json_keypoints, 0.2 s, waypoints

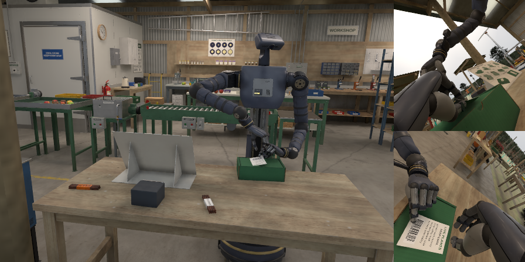R 487 -14 175, 0 4 -100, 8 100 4, 16, tips 15 31 124, 21 62 125, 4 62 125, -13 62 121, -28 64 109. L 392 1 101, 50 -73 -47, -27 38 -89, 0, tips 15 -41 123, 17 -52 124, 7 -45 63, -10 -43 56, -22 -42 51. Base. Camera 2013 -96 611, -96 -17 -23, -17 98 2
{"right": {"points": [487.1, -18.9, 294.4, 486.0, -31.9, 173.8, 488.9, 3.9, 175.3], "thumb": [15.0, 31.0, 124.0], "index": [21.1, 62.1, 125.2], "middle": [4.1, 61.8, 125.2], "ring": [-12.9, 62.4, 121.3], "little": [-27.8, 64.3, 109.4]}, "left": {"points": [332.2, 88.3, 156.7, 389.5, 4.4, 92.0, 394.8, -3.2, 109.7], "thumb": [15.4, -40.6, 122.5], "index": [16.8, -51.9, 123.8], "middle": [6.7, -45.0, 62.9], "ring": [-10.1, -42.7, 55.9], "little": [-21.9, -41.6, 50.7]}, "base": [0.0, 0.0, 0.000]}

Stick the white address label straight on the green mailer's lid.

{"right": {"points": [486.7, -18.8, 294.5, 485.7, -31.7, 173.9, 488.5, 4.0, 175.4], "thumb": [15.2, 31.8, 124.3], "index": [21.0, 61.9, 125.3], "middle": [4.1, 62.0, 125.3], "ring": [-12.9, 62.3, 121.3], "little": [-27.8, 64.2, 109.4]}, "left": {"points": [332.0, 87.9, 156.9, 389.2, 4.1, 92.0, 394.5, -3.6, 109.7], "thumb": [16.2, -46.0, 120.5], "index": [17.7, -46.9, 121.6], "middle": [6.7, -45.1, 63.0], "ring": [-10.6, -42.2, 56.4], "little": [-21.4, -41.4, 51.0]}}
